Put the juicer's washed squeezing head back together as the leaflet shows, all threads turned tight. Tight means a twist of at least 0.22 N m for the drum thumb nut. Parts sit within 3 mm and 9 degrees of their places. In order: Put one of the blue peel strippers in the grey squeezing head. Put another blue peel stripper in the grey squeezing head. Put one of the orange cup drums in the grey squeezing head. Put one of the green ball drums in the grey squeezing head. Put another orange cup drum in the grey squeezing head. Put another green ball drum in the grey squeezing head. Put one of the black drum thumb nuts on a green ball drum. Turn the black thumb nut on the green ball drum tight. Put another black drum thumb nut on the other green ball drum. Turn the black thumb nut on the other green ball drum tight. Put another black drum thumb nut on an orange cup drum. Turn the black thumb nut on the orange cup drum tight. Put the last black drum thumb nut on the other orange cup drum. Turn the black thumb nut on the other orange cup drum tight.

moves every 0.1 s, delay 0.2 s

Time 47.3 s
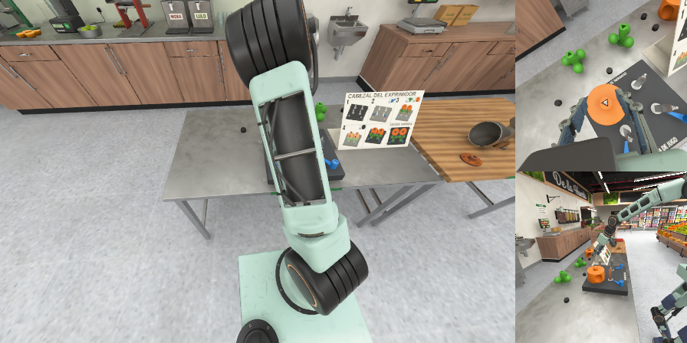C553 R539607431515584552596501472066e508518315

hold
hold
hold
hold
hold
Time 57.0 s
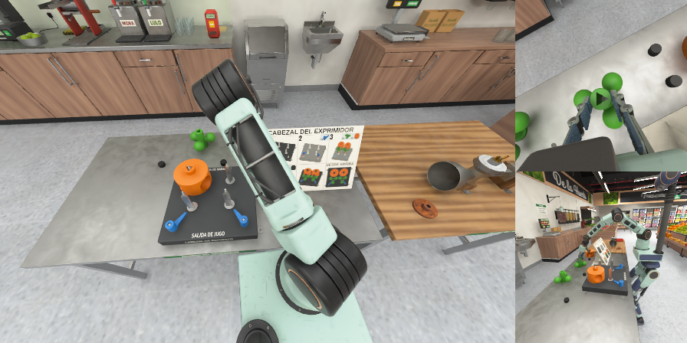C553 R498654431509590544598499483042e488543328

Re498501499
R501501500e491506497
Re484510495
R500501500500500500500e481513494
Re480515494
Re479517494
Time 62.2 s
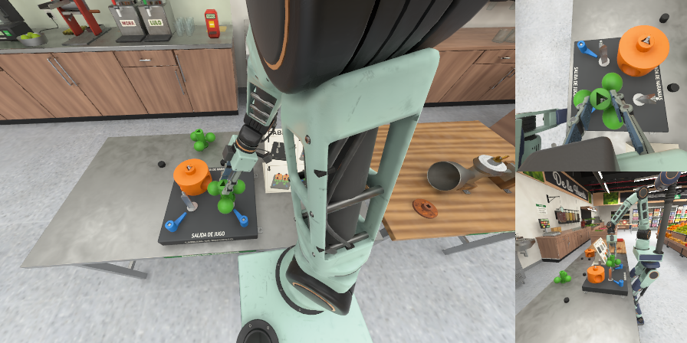C553 R476632334457589487471499596042e512504285

R500517500
R500513500
R500506500
hold
hold
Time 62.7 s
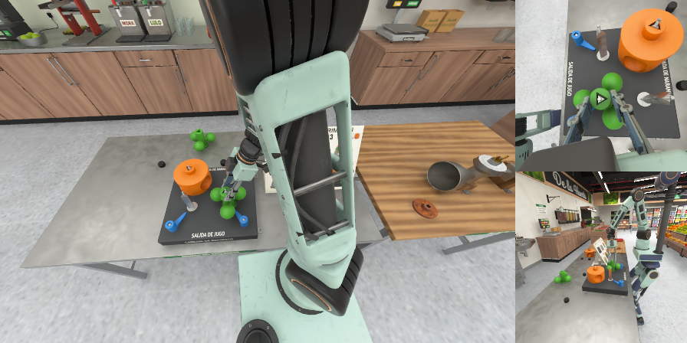C553 R476641334456589487471499596042e506507292

R500502500500500499524
hold
R500501500500500500500
R500500500
hold
hold
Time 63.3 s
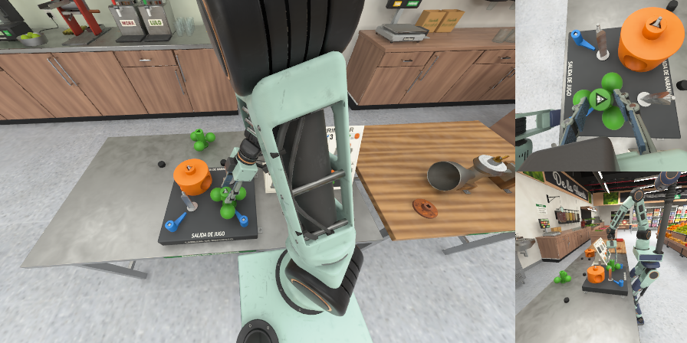C553 R476641334457589487471500596066e506507292

hold
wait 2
Re506499501
Re512497503
Re514497504
Re513497504
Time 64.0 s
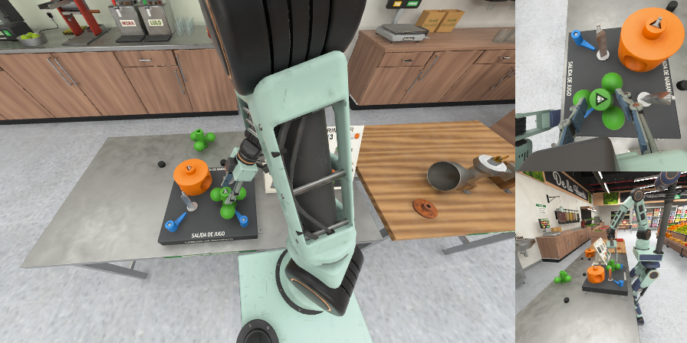C553 R476641334457589487471500596066e508507293

hold
hold
hold
R500485500500501500500
R500469500499503499500
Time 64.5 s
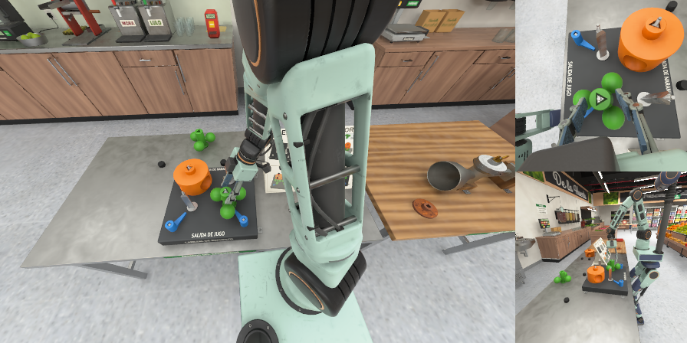C553 R476641334457589488471499596066e512506294

R501455502498508496500
R501449505496513494500
R502445511495517493500
R504446515494519492500
R507450523494520491500
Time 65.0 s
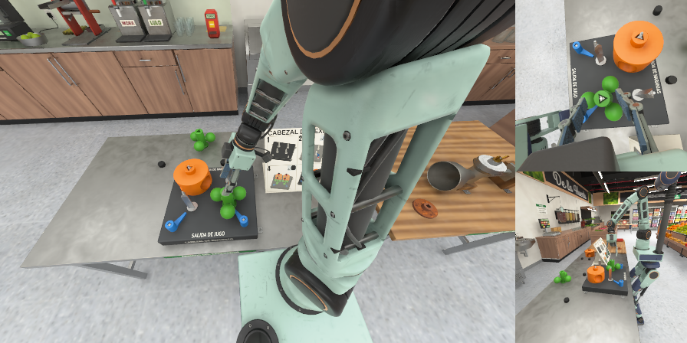C553 R476621336461591490486504599066e525500277

R510455530494521491500
R514462538495523491500
R518470544496525491500
R522480547496526491500
R526489550497527491500
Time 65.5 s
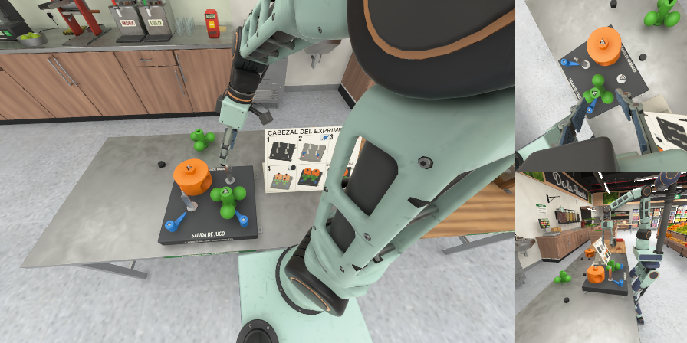C553 R482596352473596495527513595066e525500278

R528497550498528492500
R531503549499529492500
R533508547500529492500
R534512545501529491500e478516530
R536515542503529492500e480517528
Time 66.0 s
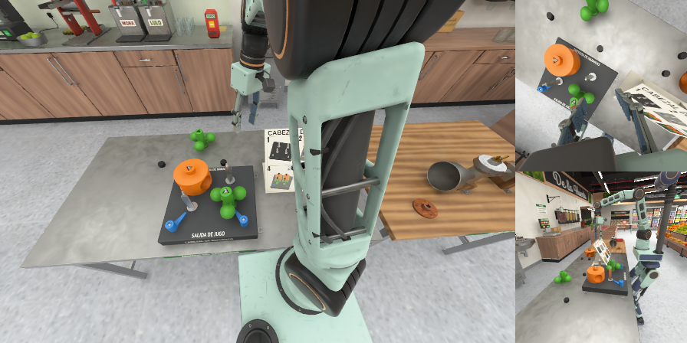C553 R497592378488599500573509568066e513506294

R537517540504530492500
R539519538505530493500
R539521537506530493500
R540522535507529494500
R541523532507528494500
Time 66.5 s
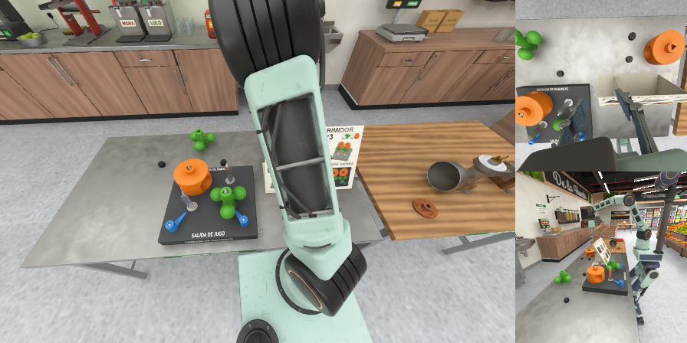C553 R517601400504600507598494518066e504517310

R543525531508528495500
R543525529509527495500e494526526
R544526526509527495500e495527525
R544527524510526496500e498527525
R545527523510524497500
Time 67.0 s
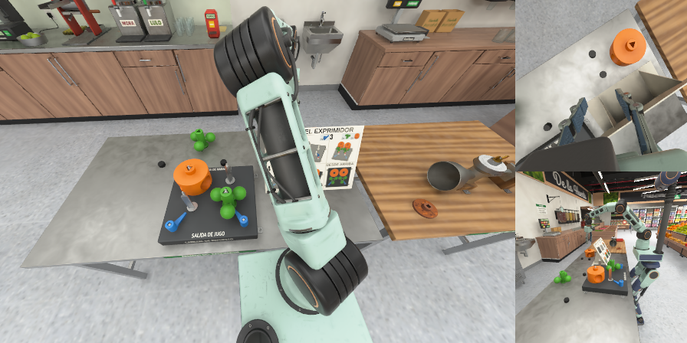C553 R540614417520597514592486465066e502531326

R547529521511523497500
R546530519511521497500
R546530516510520497500
R545531514510518498500
R541531511509515498500
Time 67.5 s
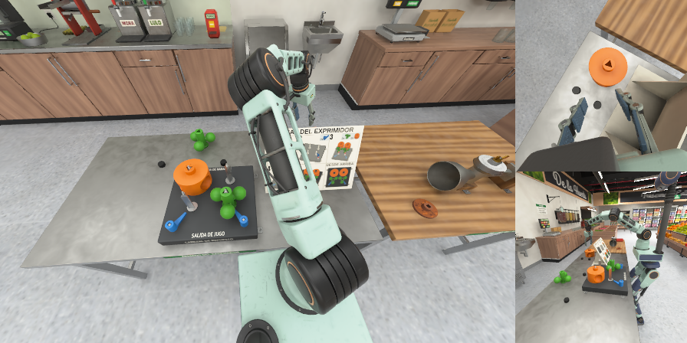C553 R565629428533593519567491427066e506546339

R531526507507511499500
R518520504505507499500
R508511501
hold
R500500499501500500500
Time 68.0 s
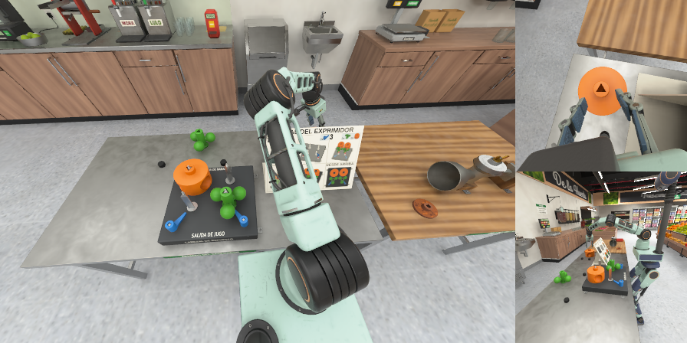C553 R581642432540589522549499413066e510555345

hold
hold
hold
R505509504
R510519507
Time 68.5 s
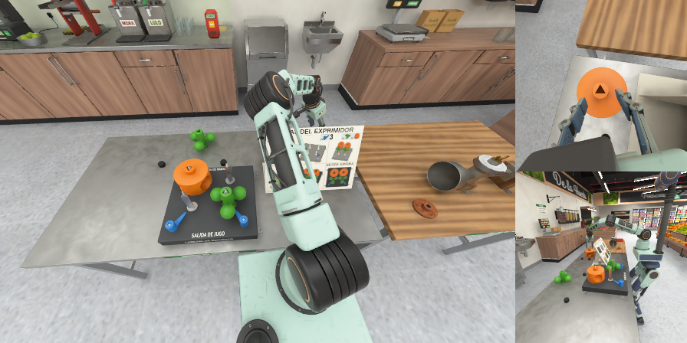C553 R581643432540589523549500413066e510555345

R512524507e509520510
R509521505
R505512503500500500500
hold
hold
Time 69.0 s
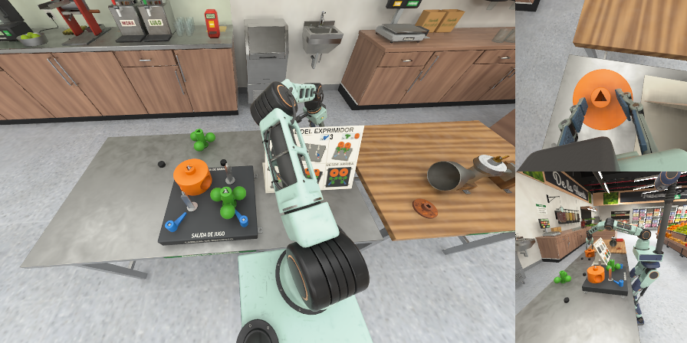C553 R586652435540589522549500413066e514563349

hold
R500500500500500500460
R500500500500500500460
R501500499500500500460
R501500499500500500460
R500500500500500500460
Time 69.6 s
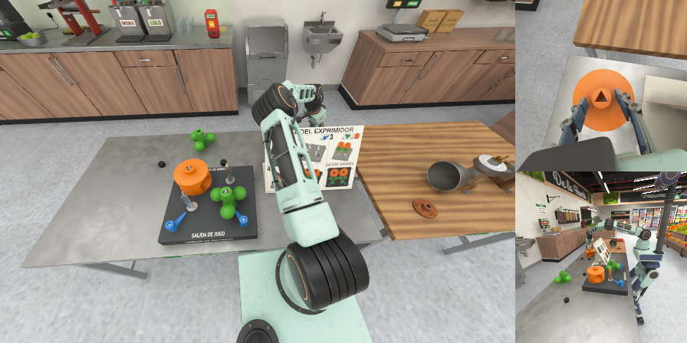C553 R586652435540589522549500413051e514563349

R500500500500500500490
R500500500500500500490
R500500500500500500490
hold
hold
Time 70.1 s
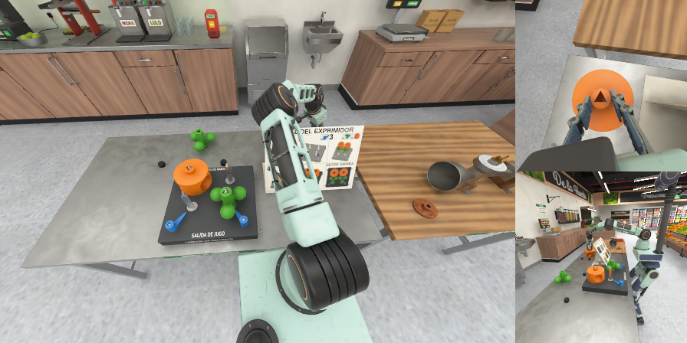C553 R586652435540589522549500413042e514563349

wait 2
R499488501
R496476502499498500500
R485469508498494500500
R470471512496490501500
R457474516494486502500
R450475516493483502500
R448477514494481503500
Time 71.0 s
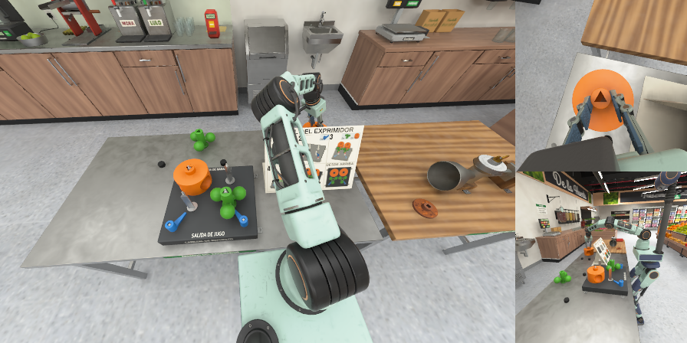C553 R577641438536591521558496419042e514558347

R446479511494479504500
R445479507493477504500
R445479504493476504500
R445479501494476504500e494495496
R445480497495474505500e491493495
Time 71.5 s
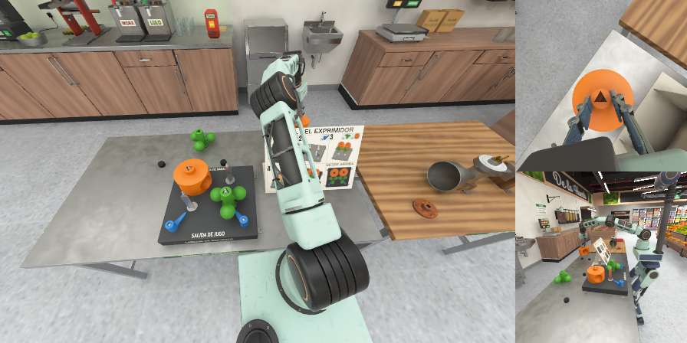C553 R548630445523596519585490448042e514555345

R445480492496473505500e491486492
R447480487496473505500e492482488
R448479482497472505500e489478485
R450479478498472505500
R452480472499472506500
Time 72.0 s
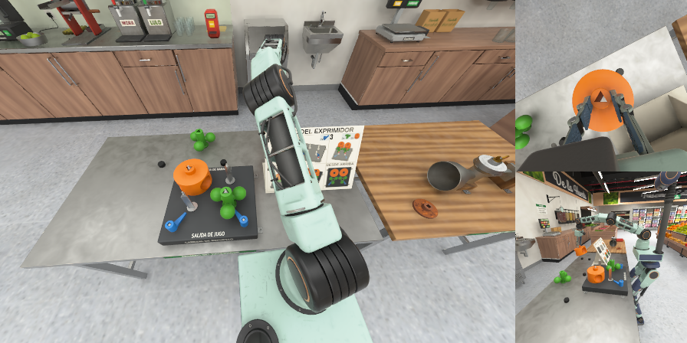C553 R518620441505598517600496497042e508547340

R455480467500472506500
R459480462501472506500
R463481459501473505500
R467483455502473506500
R470484453503474506500
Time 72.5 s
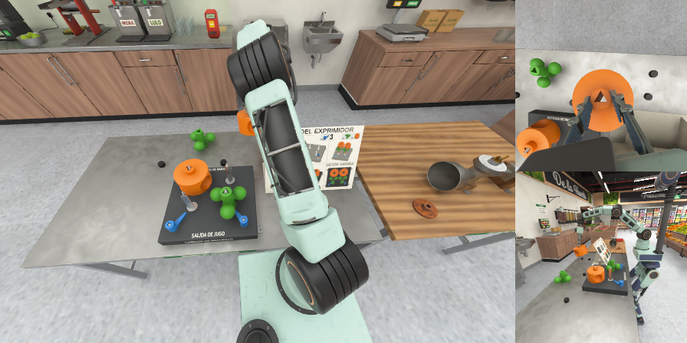C553 R494610424485598516587505548042e505528324

R474484449504475506500e509468462
R478485447504476505500
R482488446504478505500
R486489445505479505500
R489491444505480505500
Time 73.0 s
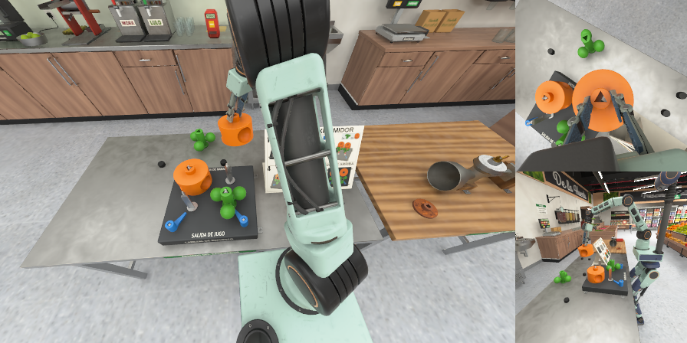C553 R479603397469594513555507583042e512510302

R492494444505482505500
R495499451504486504500
R498503461503489503500
R499509477501493501500
R501513491500497500500
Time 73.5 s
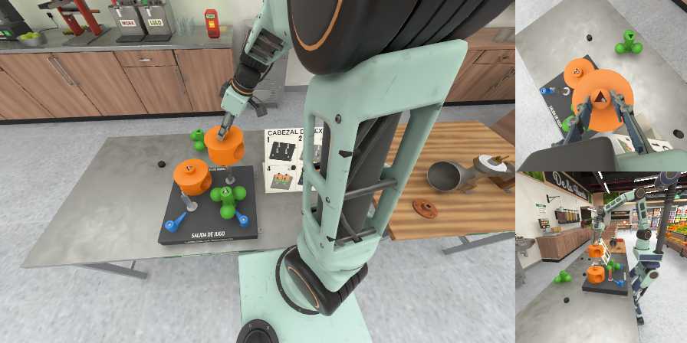C553 R474601369457590511525501597042e524501283

R501510499
hold
hold
hold
hold
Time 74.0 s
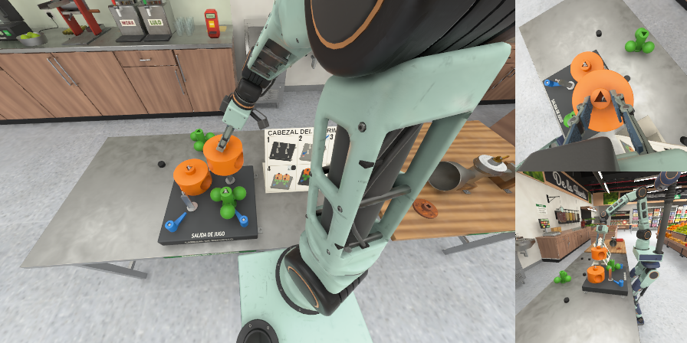C553 R474606364456589509521500598042e523501283

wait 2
R500503499
R500507499
R500511500
R501512500
R501512500
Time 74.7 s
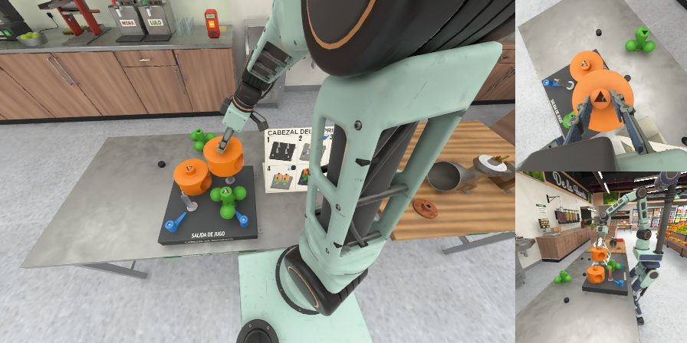C553 R474609364456589509521500598042e523502285

R501512499
R500512500
R500515500
R501522500
R501528500
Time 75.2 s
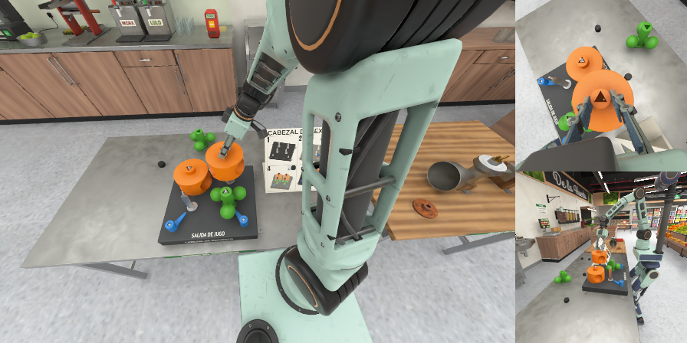C553 R474617364456589509521500598042e520503289

R500531500e488508518
R500531499
R500528499
R501522500
R501516500
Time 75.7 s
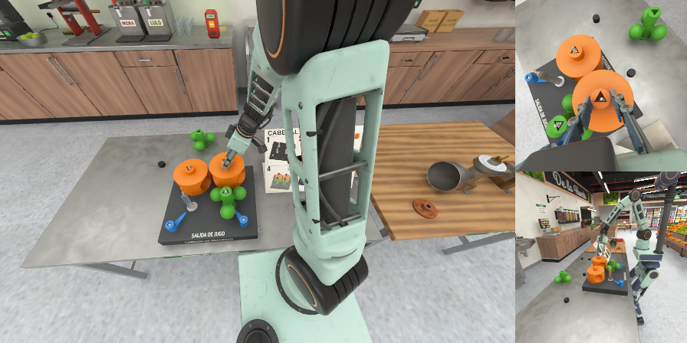C553 R474634364456589509521500598042e515507299

R500512500
R500505500
hold
hold
R500502500500500500524
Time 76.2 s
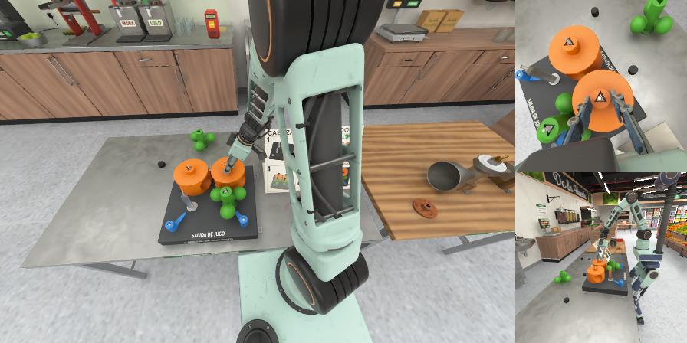C553 R474639364456589509521500598042e514509303

hold
hold
hold
hold
hold
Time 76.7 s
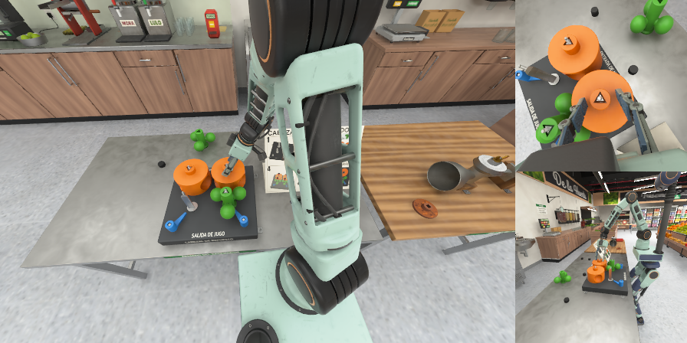C553 R474640364456589509521500598066e514510303

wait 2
R499486500
R497474502500501499500
R485472508500505499500
R471481516499508499500
R461490526499511499500
R458498532500514498500
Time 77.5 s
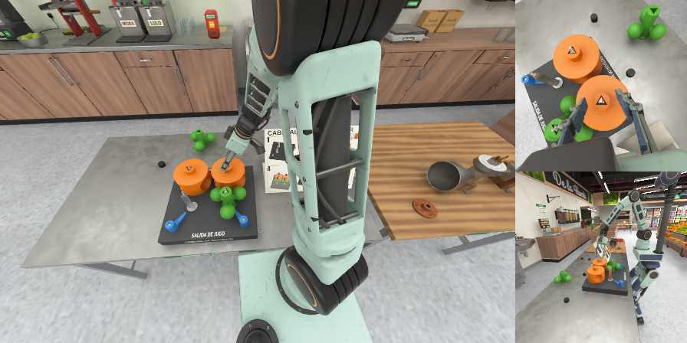C553 R470630367457590511525500597066e513507298

R460504535500516499500e465518511
R461506538500517499500
R465508541501517500500
R468510542501517500500
R471511544501517501500
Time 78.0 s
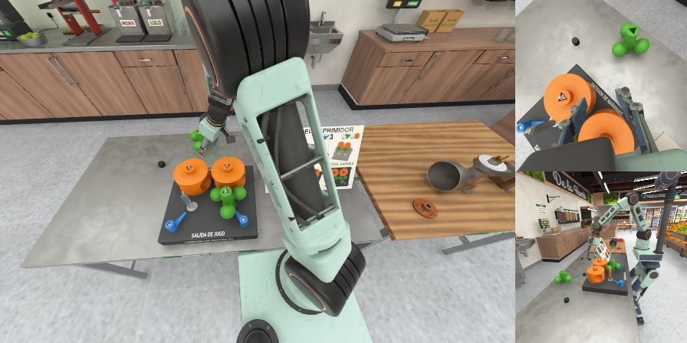C553 R448630385464591521550500586066e495517304

R474512546502517501500
R478513549502517501500
R480514549502517502500e472543519
R485514550503515502500e478545521
R489514549503513502500e486546525
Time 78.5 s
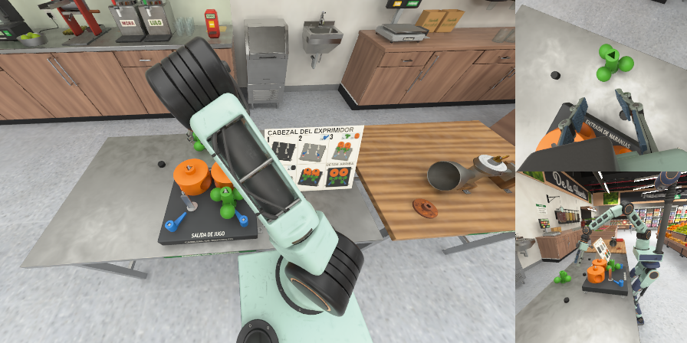C553 R434636410472591532574499567066e478538314

R494513539502509502500e494537522
R498511528502506502500
R500506515
hold
hold
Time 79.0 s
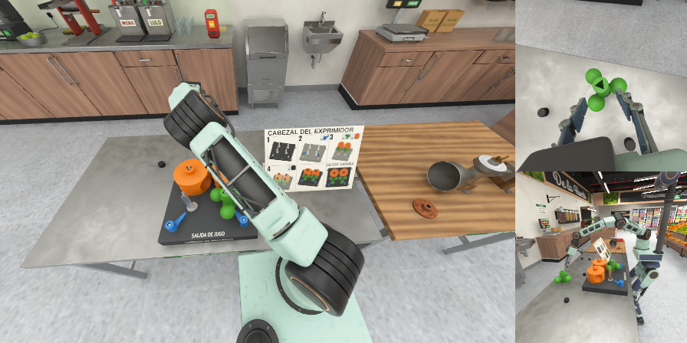C553 R429643430477589539585499552066e474556323

hold
R500501500
hold
hold
hold
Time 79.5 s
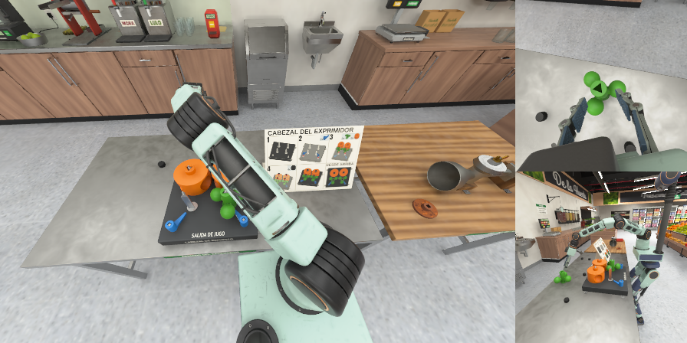C553 R429643430476589540585500552066e474556323

R496507504
R492514509
R491520511
R493520510
R494518509
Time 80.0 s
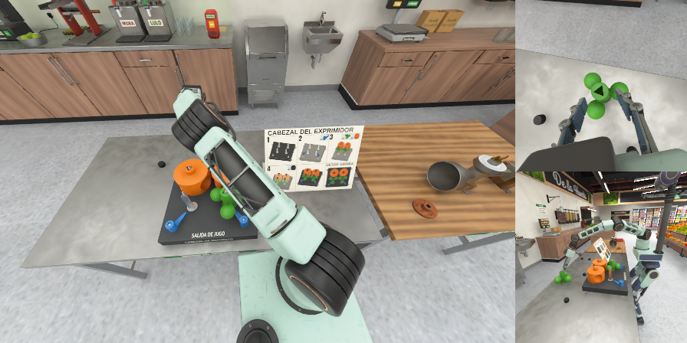C553 R426648433476589540585499552066e474563327

R495516507
R498509504
R499503501
hold
hold
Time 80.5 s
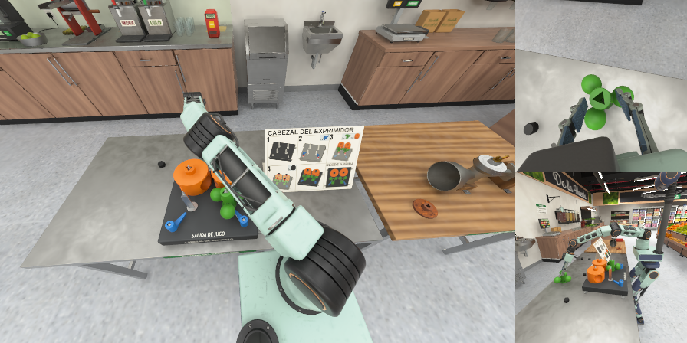C553 R424655436476589540585499552066e474571330

R500500500500500500460
R500500500500500500460
R500500500500500500460
R500500500500500500460
R500500500500500500460
R500499500500500500490
